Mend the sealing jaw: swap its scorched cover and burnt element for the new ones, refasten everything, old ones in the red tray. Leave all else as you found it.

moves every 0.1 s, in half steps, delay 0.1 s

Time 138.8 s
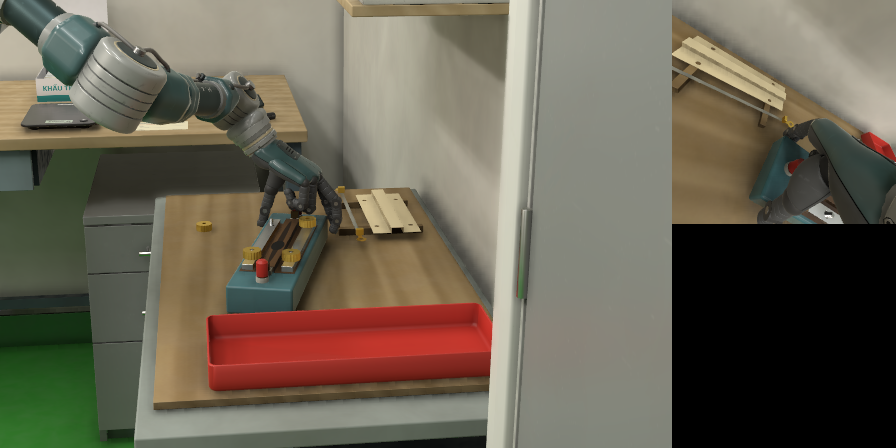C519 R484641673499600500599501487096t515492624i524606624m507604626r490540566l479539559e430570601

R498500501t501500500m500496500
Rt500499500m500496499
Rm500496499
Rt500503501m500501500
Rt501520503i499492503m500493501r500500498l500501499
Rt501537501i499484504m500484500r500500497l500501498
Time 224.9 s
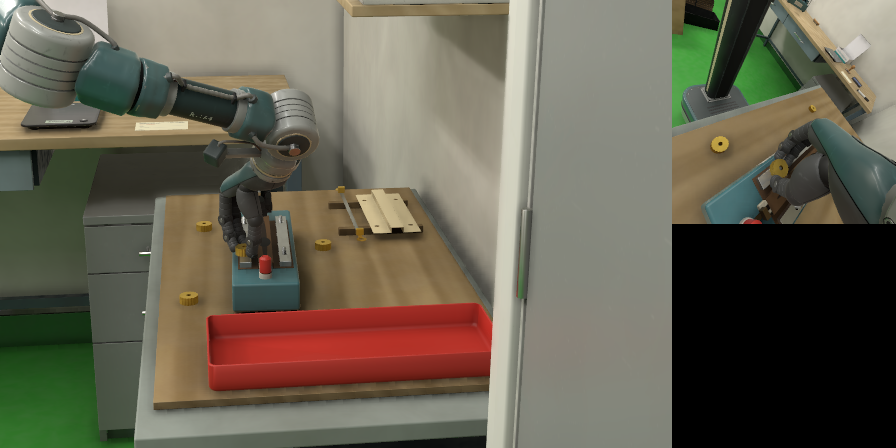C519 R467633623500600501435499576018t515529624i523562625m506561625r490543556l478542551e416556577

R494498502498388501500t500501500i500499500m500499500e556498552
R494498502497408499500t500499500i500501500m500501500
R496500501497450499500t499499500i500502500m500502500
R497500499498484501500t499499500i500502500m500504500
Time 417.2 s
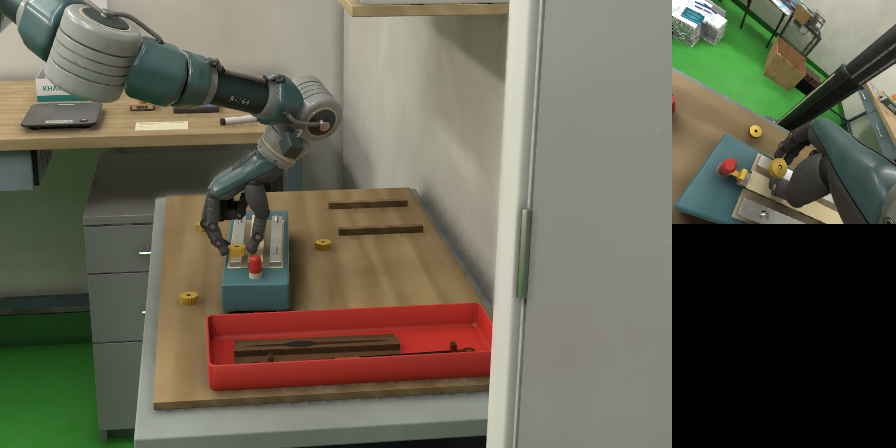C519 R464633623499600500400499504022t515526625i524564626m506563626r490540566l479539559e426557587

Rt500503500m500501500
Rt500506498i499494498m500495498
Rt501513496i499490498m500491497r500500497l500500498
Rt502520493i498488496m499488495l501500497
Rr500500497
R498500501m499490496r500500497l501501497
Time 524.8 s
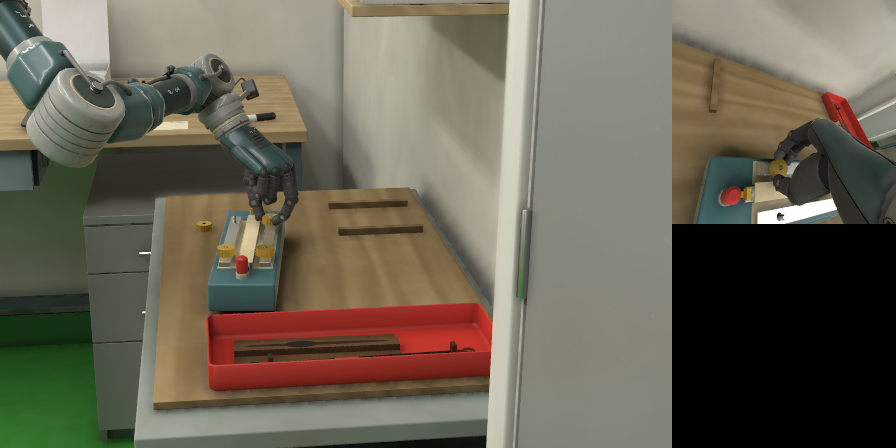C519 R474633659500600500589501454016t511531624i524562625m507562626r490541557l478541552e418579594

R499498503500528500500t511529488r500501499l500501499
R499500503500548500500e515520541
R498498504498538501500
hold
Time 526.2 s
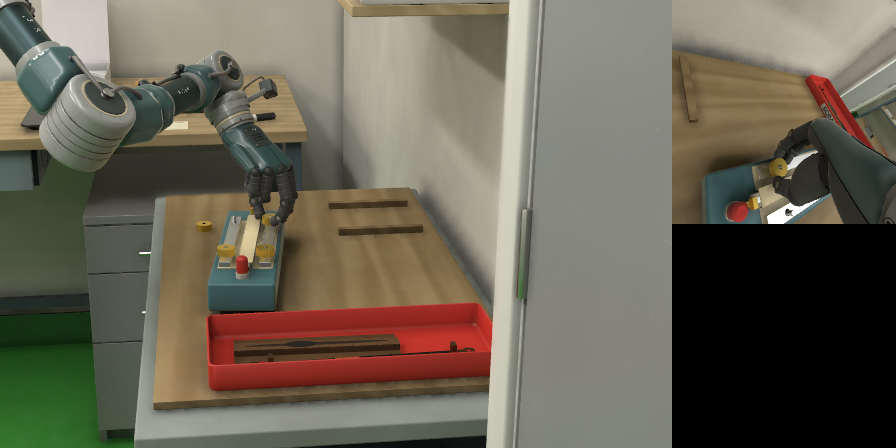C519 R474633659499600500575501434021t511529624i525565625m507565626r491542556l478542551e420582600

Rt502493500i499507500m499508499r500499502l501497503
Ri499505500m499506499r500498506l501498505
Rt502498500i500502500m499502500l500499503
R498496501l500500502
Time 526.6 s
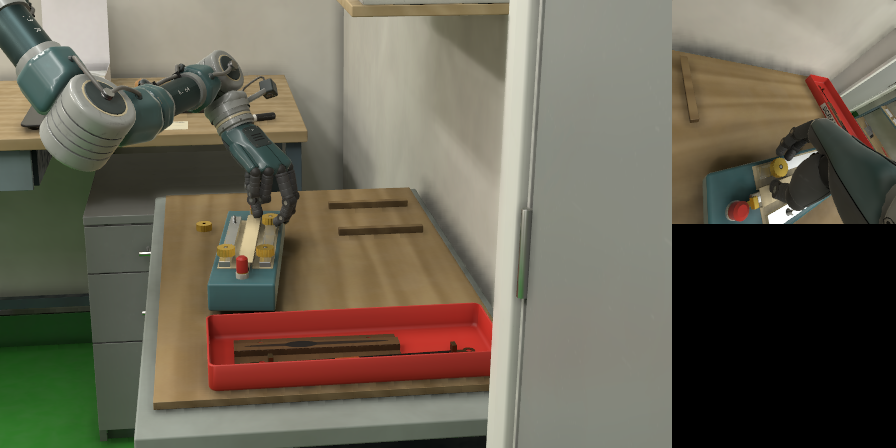C519 R474633659499600500575501434034t513523624i524571625m506572625r491541559l478540554e420582600

R497480502500496500500m500499500r500500502l500500503
R493462507500486500500r500500502
R482464519500458500500l500500503
R470478531500430500500r499500502
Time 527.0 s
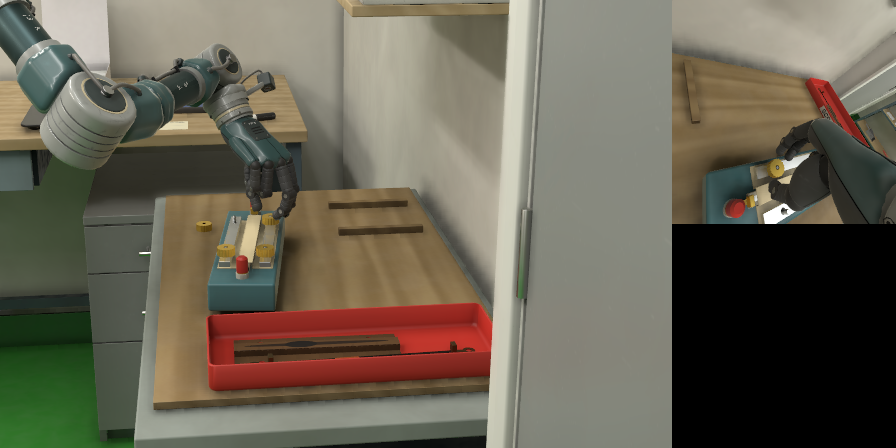C519 R474629659499600500578501437034t514522624i524571625m506572625r491540563l478540557e420581599

R459488536500414500500r499500502e484462443
R459490539500410500500l501500501e484456443
R460492541502408499500r500500501e483456449
R458494542503406501500e484456453
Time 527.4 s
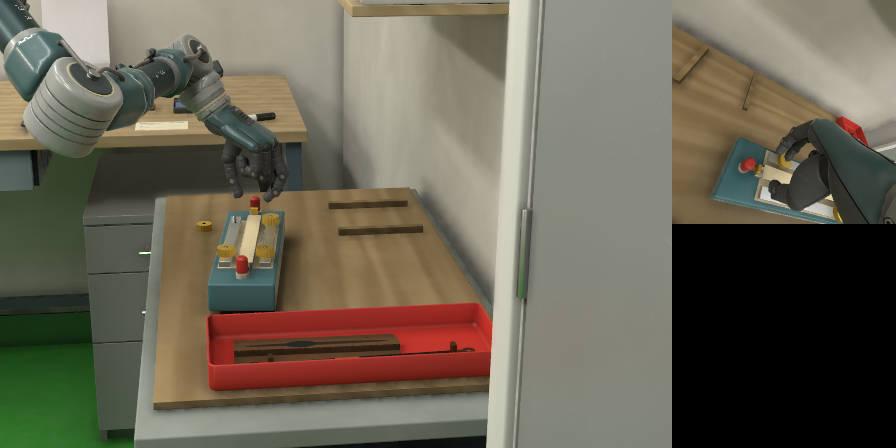C519 R467625666499600500599501489034t514522624i524571625m506572625r490540565l478539559e418574589

R458498542501406502500e489458462
R460500541500408500500e496462472
R460514541503408501500e505464482
R458528542503406501500
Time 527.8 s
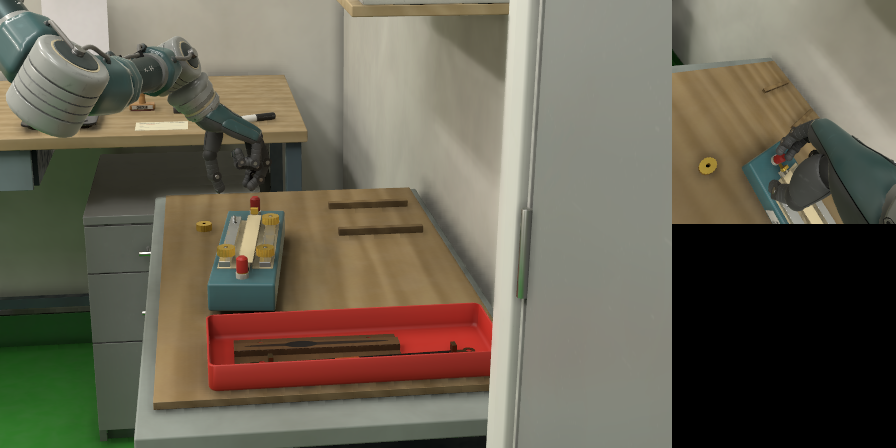C519 R458625674499600499584501554034t514522624i524571625m506572625r490540566l479539560e416566582

R460538541503406501500
R460542541503408501500
R463544539500412500500
R466542536500420500500
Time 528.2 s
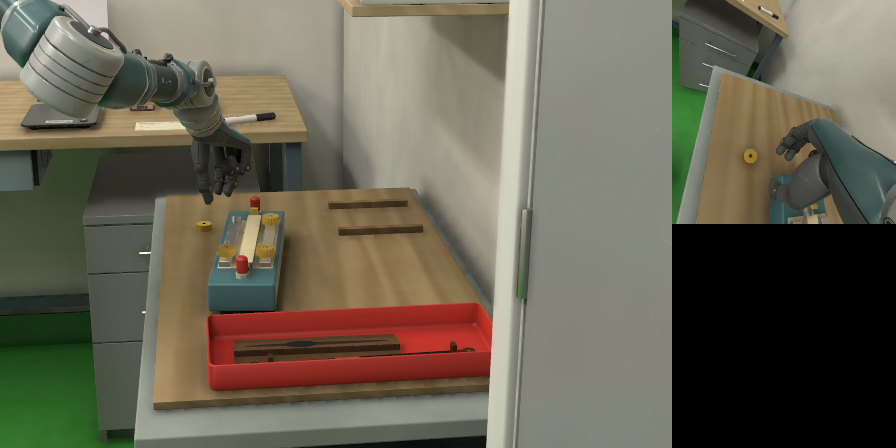C519 R449632683499600500532500595034t514522624i524571625m506572625r490540566l479539560e422560584

R474538526501444502500
R484534515503470501500
R492522505502488499500
hold
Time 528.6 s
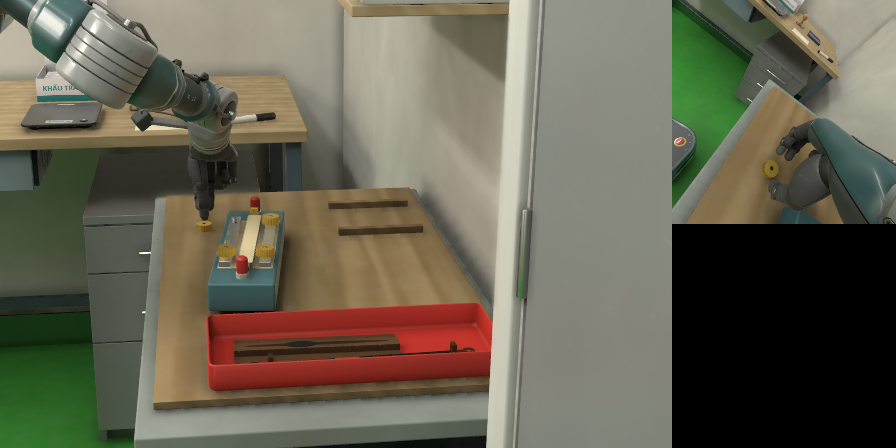C519 R444640688499600500490500600034t514522624i524571625m506572625r490540566l479539560e429561592

hold
hold
R497508507
R498518511
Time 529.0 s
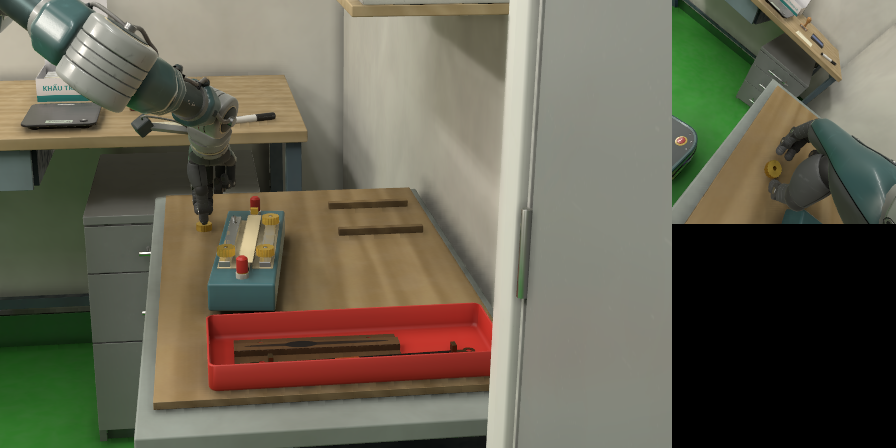C519 R444642688499600501489499599034t514522624i524571625m506572625r490540566l479539560e429561592

R497524509
R498522504
R497514502
hold
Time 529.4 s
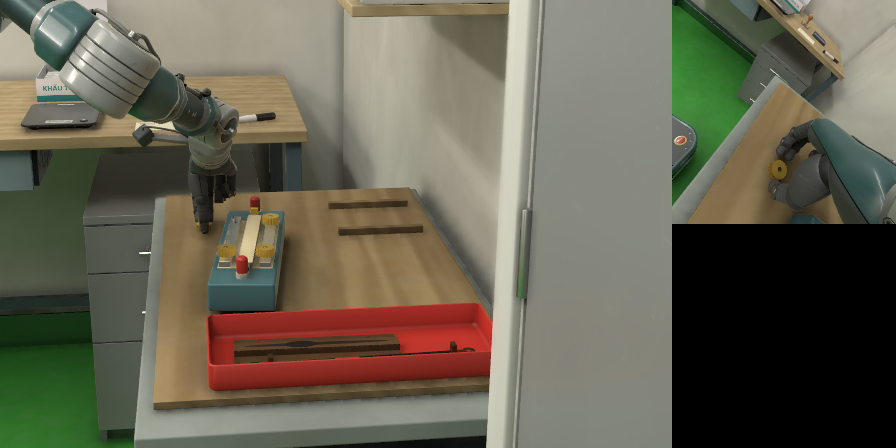C519 R444646689499600501489499599034t514522624i524571625m506572625r490540566l479539560e429564594

R498502501
Rt501502500i500497500m500497500
Rt501504500i500495500m500495500
hold
Rt500504500i500494500m500495500
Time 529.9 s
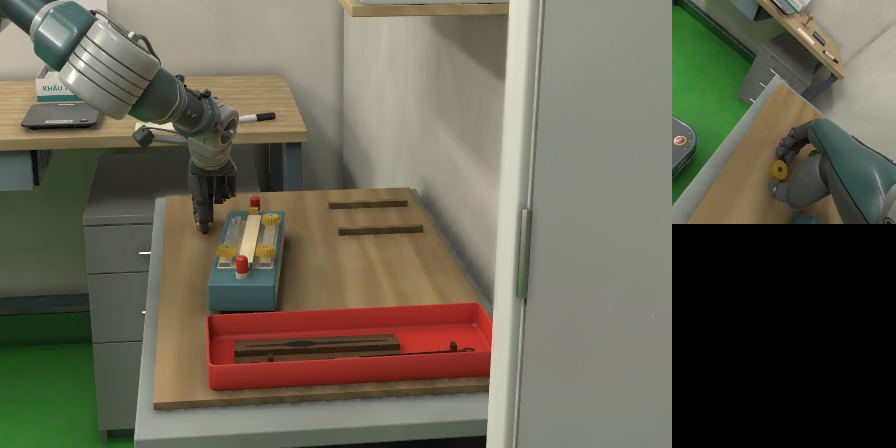C519 R444646689499600501489499599030t515524624i524568626m506568625r490540566l479539560e429564594

R497502499t500504500i500494500m500495500
Ri500494500m500495500
Rt500504500i500494500m500495500
Rt500499500i499493500m500495500
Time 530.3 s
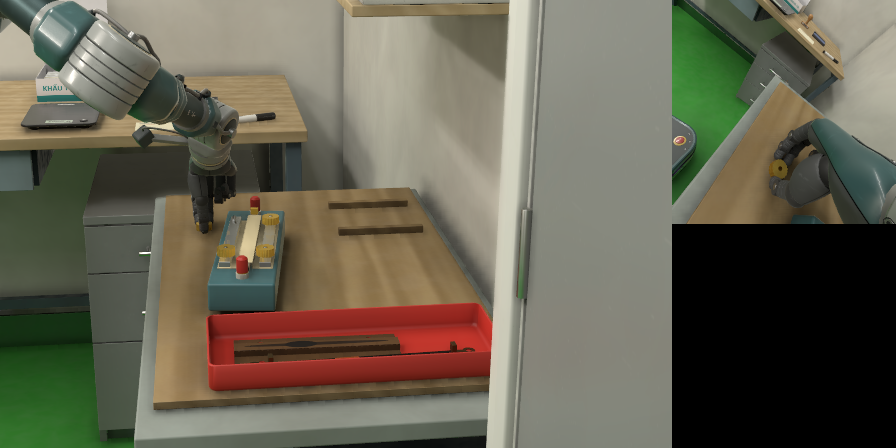C519 R444646689499600501489499599021t515527624i524563626m506563625r490540566l479539560e429564594

Rt500501500i499497499m500499500
Rt500506499i499497499m500499499
Rt501512497i499496498m500498498r500500497l500500497
Rt501513497i499495498m500496498
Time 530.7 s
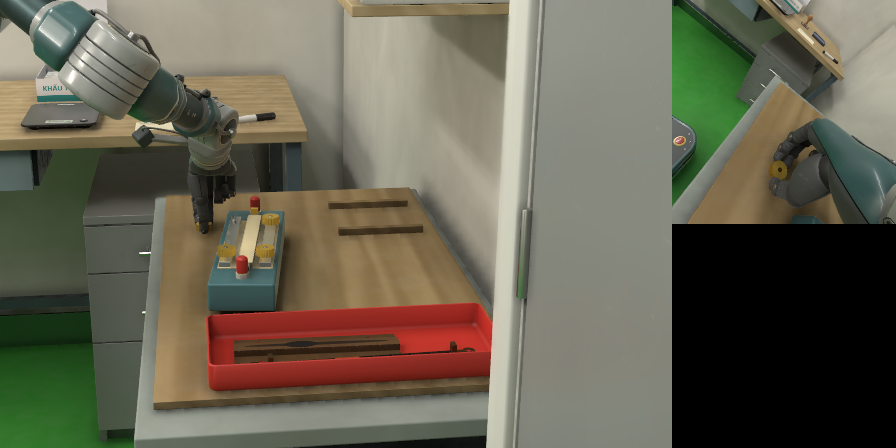C519 R444646689499600501489499599020t515526625i524561626m506561625r490540566l479539559e429564594

Ri499494498m500495498r500500497l501500497
R498496501i499493498r500500497l501501498
R498490501l501501498
R498482501r500500497l500500498
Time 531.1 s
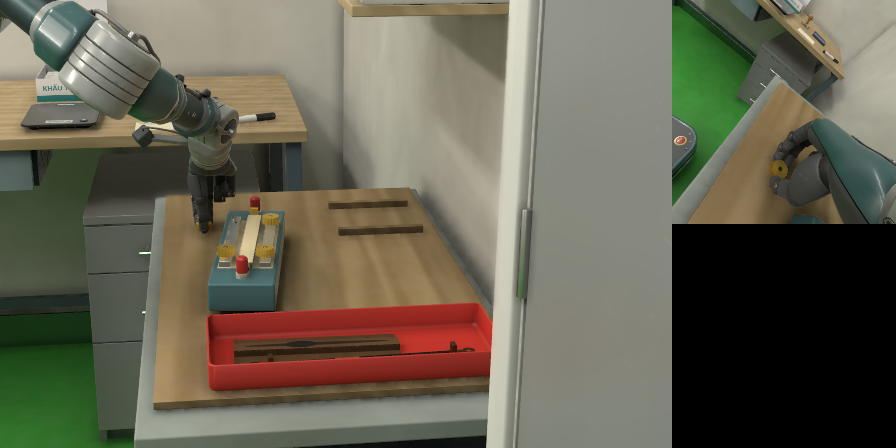C519 R444646689499600501489499599018t515528624i524561626m506561625r490540561l479540556e429564594

R498478501i499494498r500501497l500500498e505484497
R497474502
R498472501r500501498l500501498
R498480501
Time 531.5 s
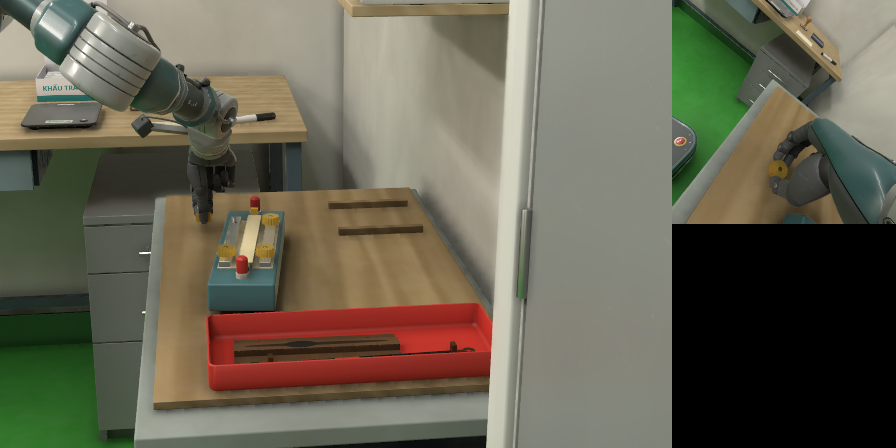C519 R444641689499600501489499599018t515528624i524560626m506561625r490541558l479540553e430561593

hold
R497498502498498501500r500501499l500501498
hold
R498500504500500500500
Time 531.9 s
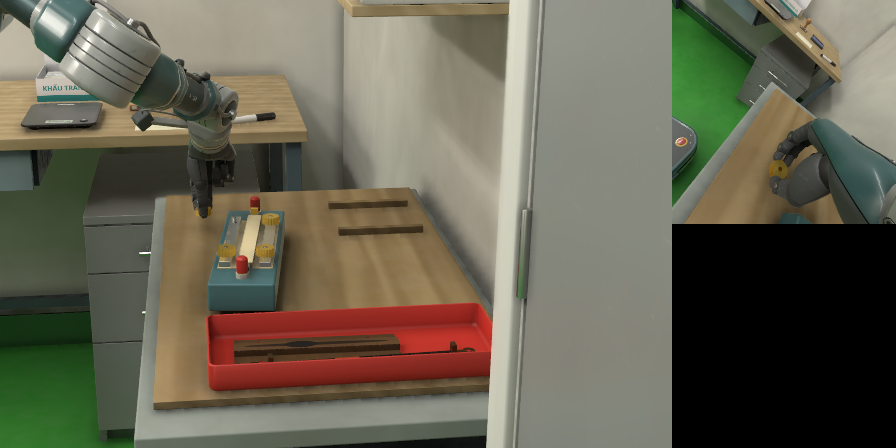C519 R444639689499600500488500599018t515528624i524560626m506561625r490542557l478542551e430560593

R498500501r499501499
R499498498500498500500
R503492491500484500500
R510484482499466498500
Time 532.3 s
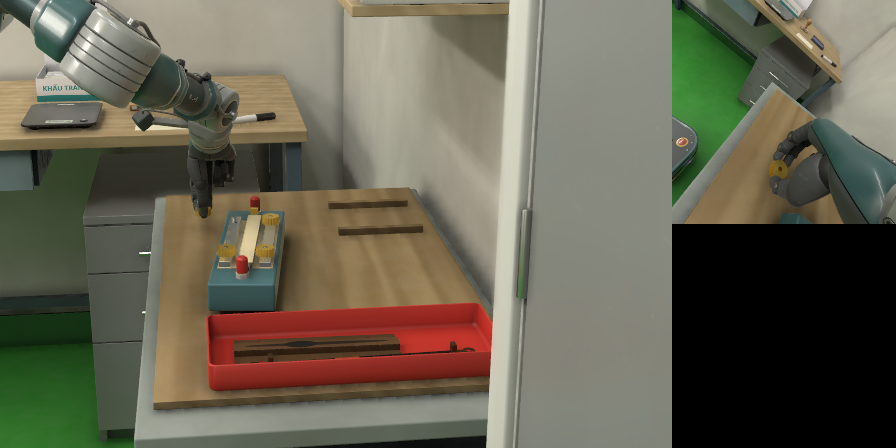C519 R444639689499600500486500599018t515528624i524560626m506561625r490542556l478542550e430560593

R515474469499442498500
R520468458500424500500
R524464453501416502500
R525468450499412503500
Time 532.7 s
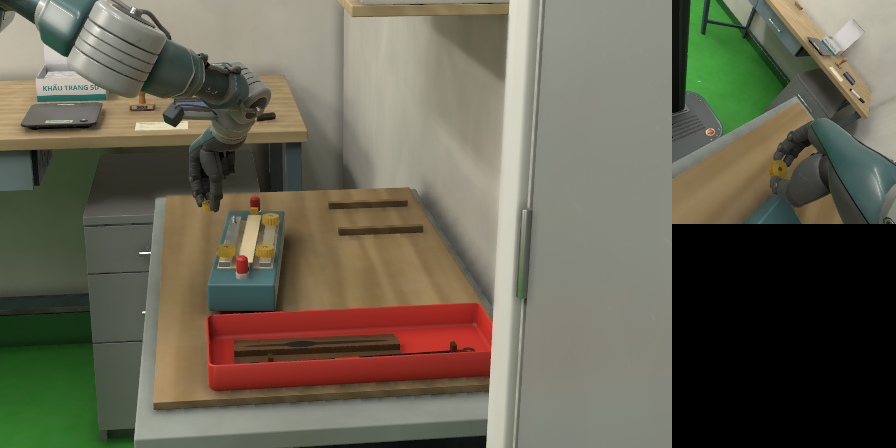C519 R448634681500600500445500584018t515528624i524560626m506561625r490543556l478542550e432557594

R524474449498410501500e532482539
R524478449498410501500e535478542
R524480449498410501500e532478541
R524482449498410501500e526484540
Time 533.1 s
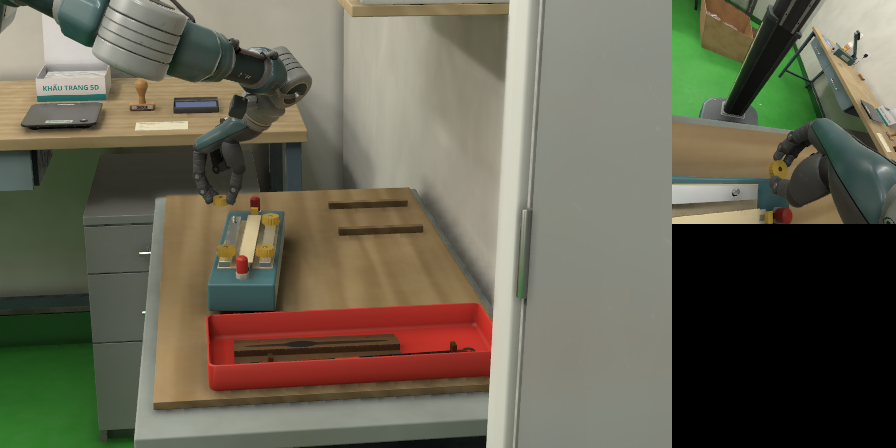C519 R454629670499600501406499534018t515528624i524560626m506561625r490543556l478542550e438554600

R525488450500412500500e522482533
R521494452498420501500
R516508466497442499500
R507518481497466499500
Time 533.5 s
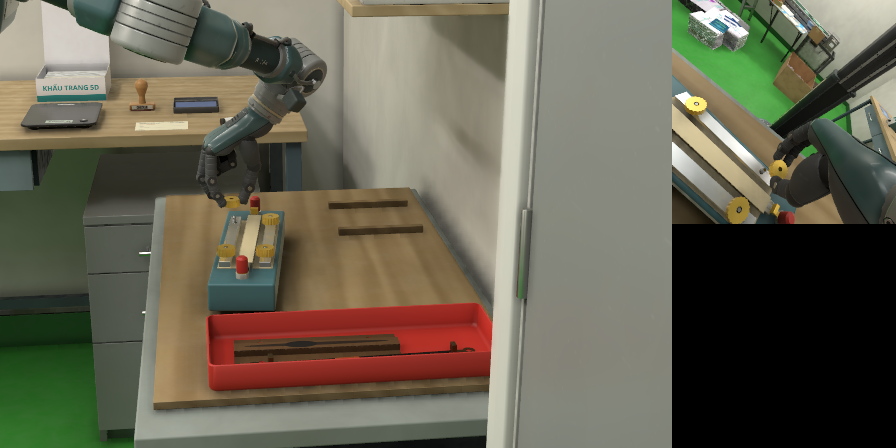C519 R459627660498600501403498475018t515528624i524560626m506561625r490543556l478542550e442550607

R500516493497484499500
R499506498
R498500501
hold
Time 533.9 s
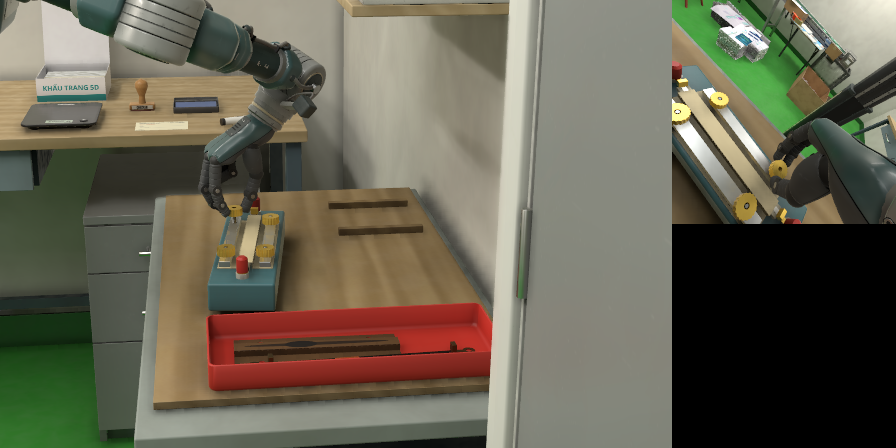C519 R460629658498600500406498465018t515528624i524560626m506561625r490543556l478542550e443551609

Rt502511497
R498498501502500499500
R498500501
R498508501
R498514501
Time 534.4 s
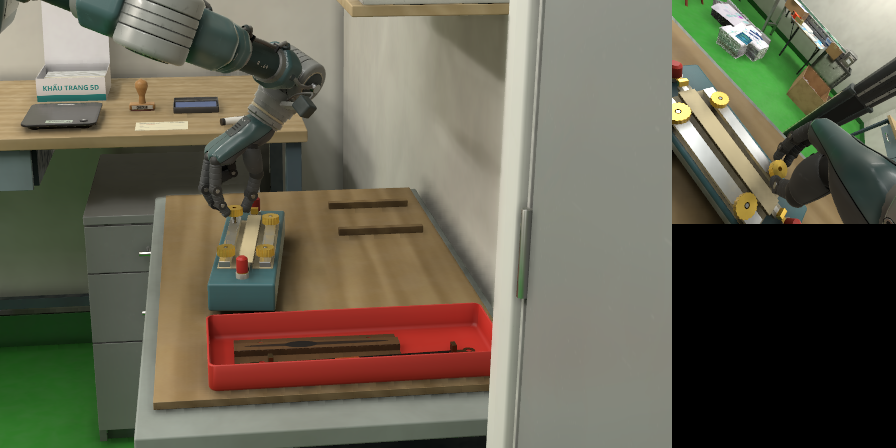C519 R460630658498600501406499465018t515528624i524561626m506561625r490543556l478542550e443551608

hold
R498502501
hold
hold
R497502502t501512497m499494498
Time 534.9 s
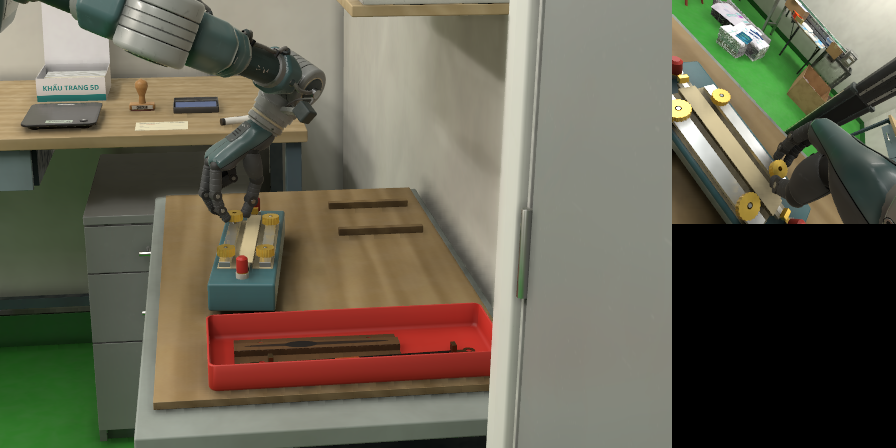C519 R460632658498600500406498465018t515528624i524561626m506561625r490543556l478542550e443552609

R497506502499508498500
R499504503497546499500
R501500504497586499500m500495498e480506463
R499502503500606500500
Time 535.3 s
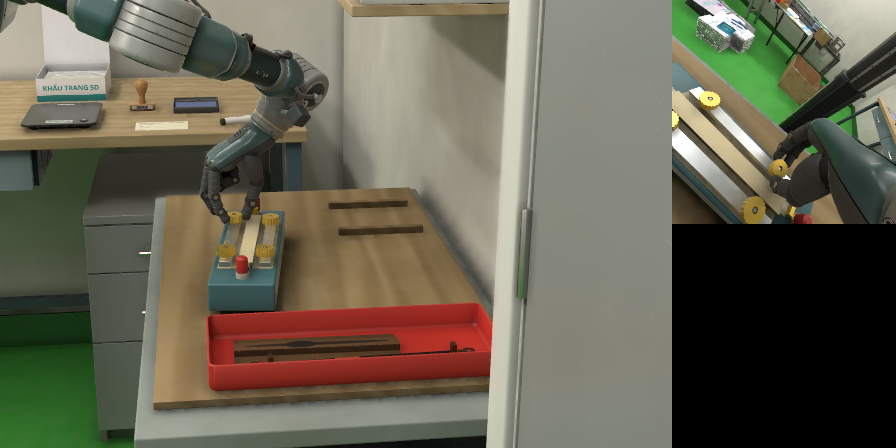C519 R460632658498600499401498486017t515529624i524561626m505561625r490543556l478542550e442553607

R501500502502610499500
R500500500499612498500e451500425
R498500501499612498500
R498502501499612498500
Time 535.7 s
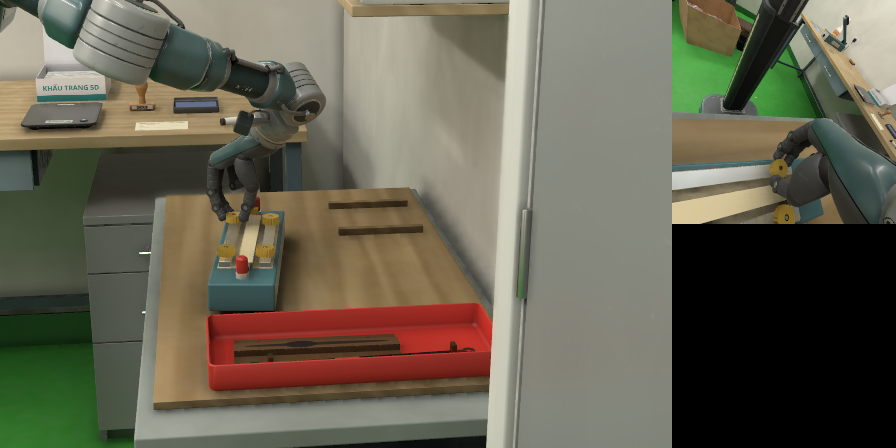C519 R460632658498600499421499562017t515529624i525561626m506561625r490543556l478542550e434554594

R498500501499610498500e436488427
R497500499499604498500
R497502499501596497500i498492498m500494498
R497502499501584497500e460478461
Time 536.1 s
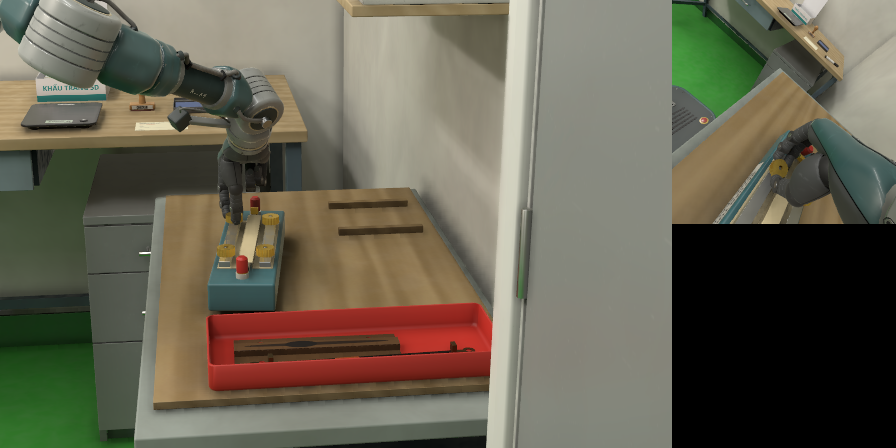C519 R460632658498600499487501599017t515529624i525561626m506561625r490543556l478542550e421551580

R497502499499574498500
R497502499499566498500e476494482
R496502501499560498500e470514484
R496502501499556498500
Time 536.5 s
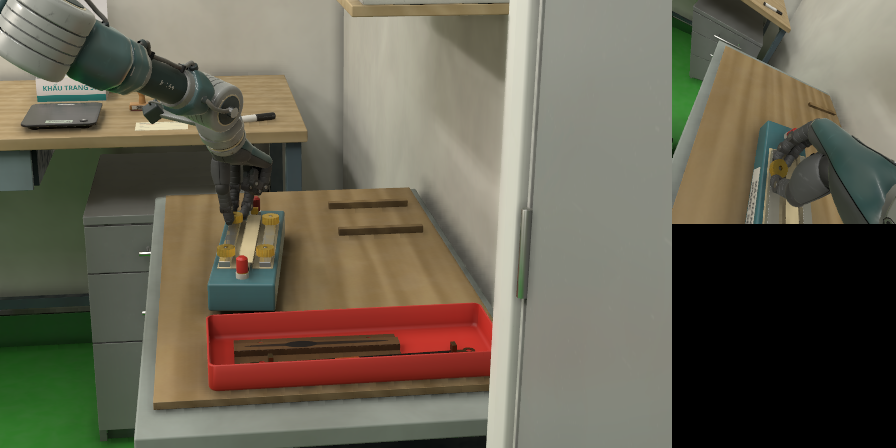C519 R460632659498600500539501592017t515529624i524561626m506561625r490543556l478542550e415548574

R496502501497554499500
R496502501497556499500
R496502501497564499500
R496502501497574499500
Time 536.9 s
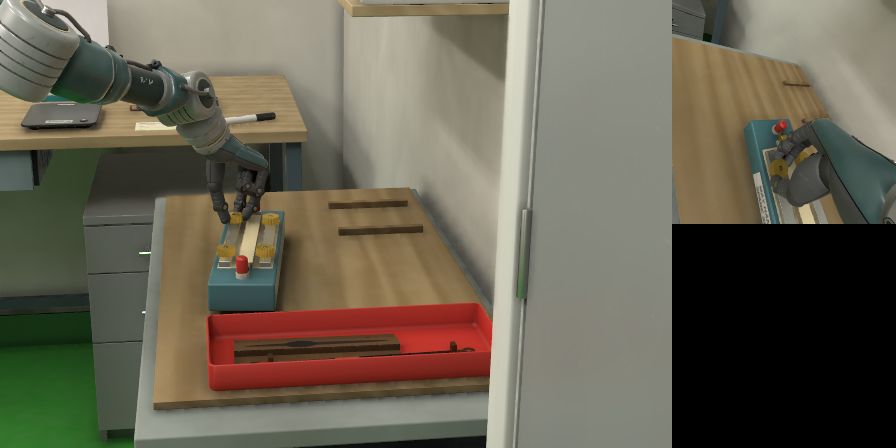C519 R460632659498600500572501569017t515529624i524561626m506561625r490543556l478542550e410554572

R496502501497590499500
R496502501497602499500e512566540
R496502501497608499500
R497502502497610499500t501507498i499495498m500496498
